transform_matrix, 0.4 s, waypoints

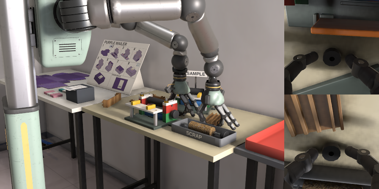R 603 -205 20, -1 0 -100, 53 -85 -1, 40, tips 0 -30 145, 23 102 130, 0 28 146, -23 102 129. L 571 3 22, 0 0 -100, -30 95 0, 40, tips 0 30 144, 23 -103 129, 0 -28 146, -23 -102 129. Base. Camera -175 -1300 485, 38 89 -25, 92 -40 -1
right matrix: 0.848 0.530 -0.006 0.603 0.530 -0.848 0.003 -0.205 -0.003 -0.006 -1.000 0.020; gripper: 0.040; thumb: 0.000 -0.030 0.145; index: 0.023 0.102 0.130; middle: 0.000 0.028 0.146; ring: -0.023 0.102 0.129
left matrix: -0.955 -0.297 -0.003 0.571 -0.297 0.955 -0.003 0.003 0.003 -0.002 -1.000 0.022; gripper: 0.040; thumb: 0.000 0.030 0.144; index: 0.023 -0.103 0.129; middle: 0.000 -0.028 0.146; ring: -0.023 -0.102 0.129
base: 0.000 0.000 0.000

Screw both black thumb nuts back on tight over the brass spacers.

right matrix: 0.848 0.530 -0.005 0.603 0.530 -0.848 0.002 -0.205 -0.003 -0.004 -1.000 0.017; gripper: 0.041; index: 0.023 0.103 0.129
left matrix: -0.954 -0.298 -0.001 0.571 -0.298 0.954 -0.004 0.003 0.002 -0.004 -1.000 0.018; thumb: 0.000 0.030 0.145; ring: -0.023 -0.103 0.130
